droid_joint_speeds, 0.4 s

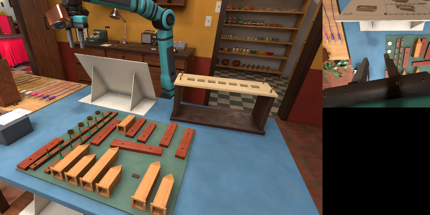R joints 45 6 77 0 97 -40, 519 -459 1108, -1 0 -100, 8 100 0, 39. Base. Camera 1351 -55 1248, -88 -1 -47, -3 100 4

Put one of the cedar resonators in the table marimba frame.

[-0.28, 0.12, 0.04, 0.01, -0.16, 0.37, 0.65, 0.000, 0.000, 0.000]
